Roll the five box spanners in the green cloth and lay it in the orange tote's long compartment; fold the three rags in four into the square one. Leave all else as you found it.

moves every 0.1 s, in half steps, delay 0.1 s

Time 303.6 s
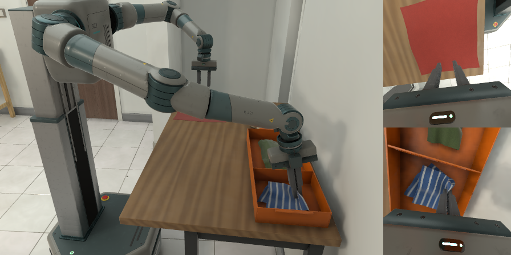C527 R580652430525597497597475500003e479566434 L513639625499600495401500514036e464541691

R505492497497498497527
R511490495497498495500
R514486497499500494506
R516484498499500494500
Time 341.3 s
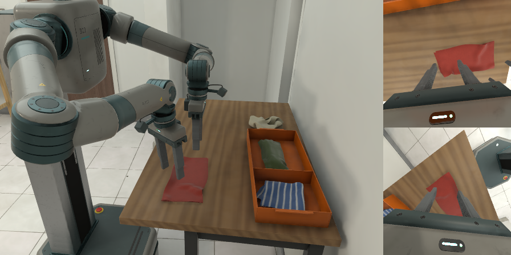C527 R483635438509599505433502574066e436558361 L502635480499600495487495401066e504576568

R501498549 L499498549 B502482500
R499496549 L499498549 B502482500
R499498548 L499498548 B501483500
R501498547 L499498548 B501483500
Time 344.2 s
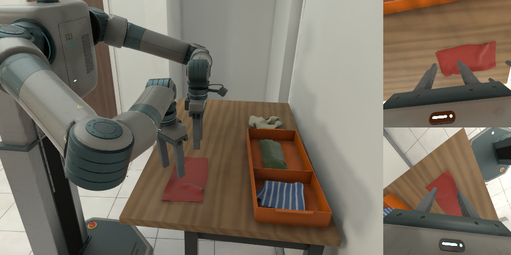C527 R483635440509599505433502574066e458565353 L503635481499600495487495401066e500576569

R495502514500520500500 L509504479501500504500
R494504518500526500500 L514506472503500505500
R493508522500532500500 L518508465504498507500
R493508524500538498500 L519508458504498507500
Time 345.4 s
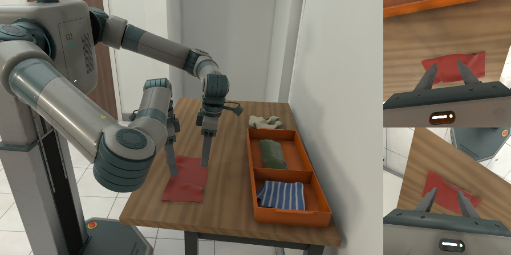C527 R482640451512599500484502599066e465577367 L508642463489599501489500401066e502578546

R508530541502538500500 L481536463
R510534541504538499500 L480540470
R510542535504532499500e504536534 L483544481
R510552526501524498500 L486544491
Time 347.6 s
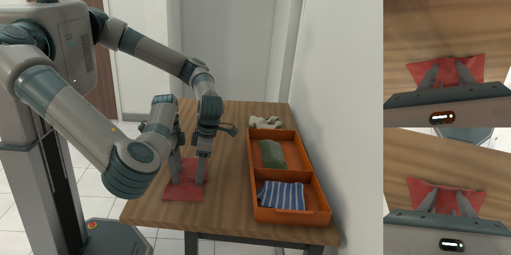C527 R485655459512599499510500599061e465589376 L504655457488599501489500401059e499585540

L499504502
R498506500
hold
R498504500498500500494 L499504502500500500493
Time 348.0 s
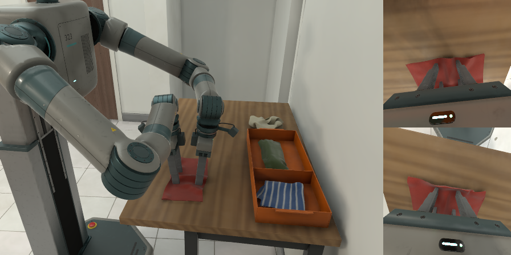C527 R485655459512599499510500600056e465589375 L504655457488599501489500401056e499585540

hold
R498506500498500500494 L499506502500500500495
hold
R498504500500500500495 L499504502500498502495
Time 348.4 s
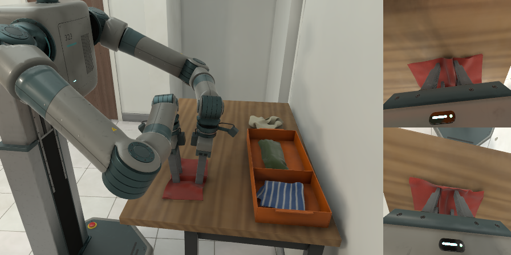C527 R485655459512599499510500600045e465589376 L504655457488599501489500401045e499585540

hold
R498506499500502500494 L499506502500500502494
L498506500500500500500
R498506500498500500495 L496506501500500500495
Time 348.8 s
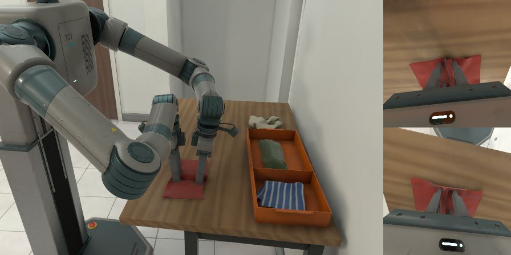C527 R485655459512599499510500599034e465589376 L504655457488599501490500401034e499585540

hold
R498504500500500500494 L497504503500500500495
R498506500500500500500
R498506499500500500494 L499506502500500500494
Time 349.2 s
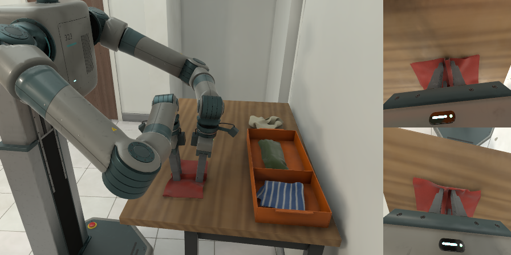C527 R485655459512599499510500599025e465589376 L504655457488599501490500401025e499585540

hold
R498504500500500500494 L499506502500500500494
hold
R498506500500500500493 L499506502500500500493
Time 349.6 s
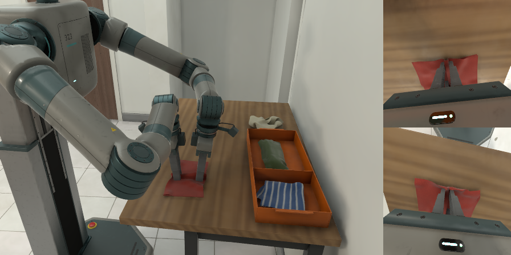C527 R485655459512599499510500599015e465589376 L504655457488599501490500401014e499585540

R498506500500500500493 L499506502500500500493
R499506502500500500495
R497506503500500500495
R497506503500500500495
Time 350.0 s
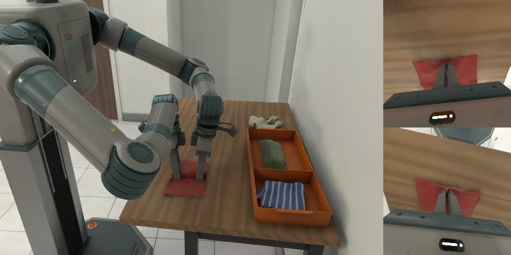C527 R485655459512599499510500599009e465589376 L504655457489599501490500401006e499585540

R497506503500500500495
hold
R499506502
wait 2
L499504502
hold
R497504503 L499506502
hold
R497506503
hold
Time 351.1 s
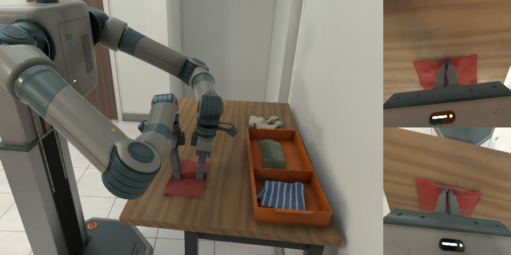C527 R485655459513599499510500600007e465589376 L504655457489599501490500401006e499585540

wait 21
L499504502
hold
L499506502
hold
hold
R499504502
R499506502
hold
hold
hold
hold
hold
hold
hold
hold
R497496503500502502500 L499496502500500502500
R497486503 L499484502
R497470503 L499466502
R497454503 L498446500500500502495
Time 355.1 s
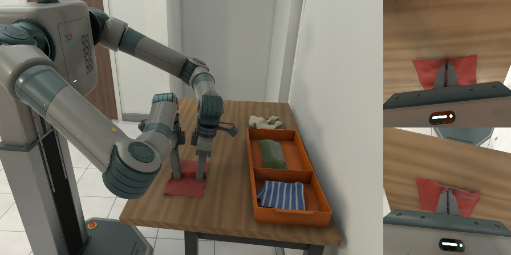C527 R485653459512599499511500599004e466588376 L504654457488599501490500401005e499584540

R497434503 L498432500
R497426503 L498424500
R498422500500498500490 L500420502
R500420500 L500420502500498500500
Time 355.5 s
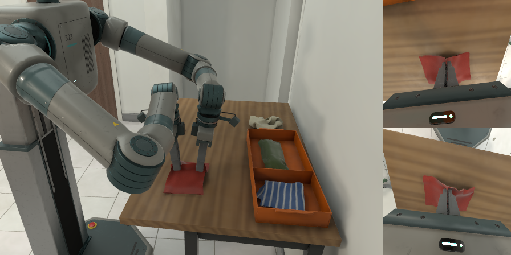C527 R485643459512599499511500599003e468583376 L504643457487599501490500401004e501579540

R503422497499494502500e522450497 L504422501500496500500
R507426494498490500500e521444495 L508426498498490500500
R512438489498484500500e514450490 L514436499498484500500
R517448484498480500500e506458484 L518448498496480501500
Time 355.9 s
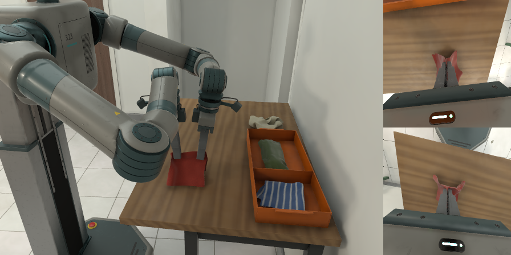C527 R486631458512599499506500600003e472575375 L505632456487599500494500400004e503573540

R522462480496476501500e504462481 L522460497496476499500
R524470478496474501500 L524470496496474499500
R525474477496474501500 L526474496496472499500
R525476477496472499500 L526476496498472499500
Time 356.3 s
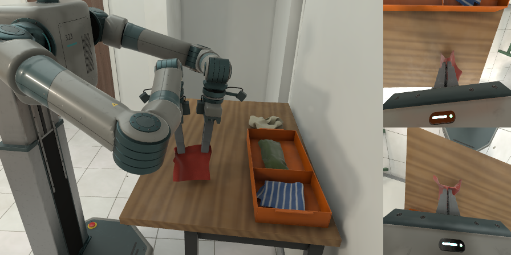C527 R490626454512599499493502600003e472570372 L509626456487599497507497400004e504571541

R525478477496472499500 L526478496498472499500
R525478477496472499500 L525478494496472499500
R527480477496472499500 L523478494496472499500
R527478477496472499500 L523478494496470499500
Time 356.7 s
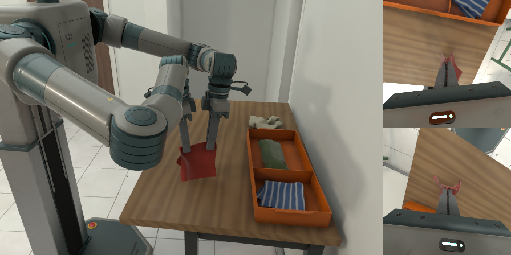C527 R495623451512599499478504597003e471565369 L513623455488599493522496403004e505570542

R527478477496472499500 L524478496498470499500
R527478477496472499500 L524478496498470499500
R527478477498472499500 L522478497497472497500
R527478477498472499500 L521478495495472497500
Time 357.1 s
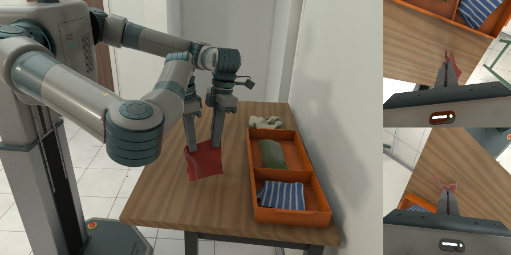C527 R499620447513599498463506593003e470561366 L517620454490599490537494407004e505568542

R526480479498474499500 L519478495495474497500
R524480482496476499500 L519480495496476499500
R521484485498480499500 L516484496498480499500
R516486488498484499500 L512488499498484499500
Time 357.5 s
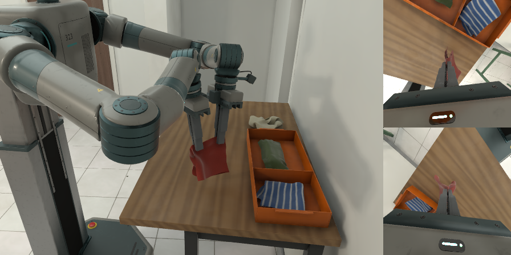C527 R504617444514599499451508587003e469558364 L520617453492599486549492413004e505567543

L506492501500490498500
L502494501
hold
hold
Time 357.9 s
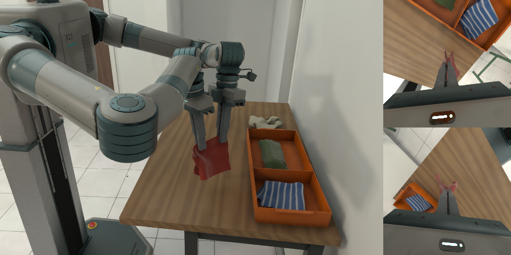C527 R505616442515599499448508585003e469557363 L521616452494599486553491415004e505567543

hold
hold
hold
hold
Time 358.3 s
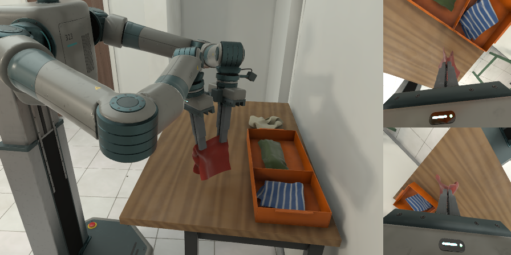C527 R505616442515599499448508585003e469557363 L521616452494599486553491416004e505567543

hold
hold
hold
hold
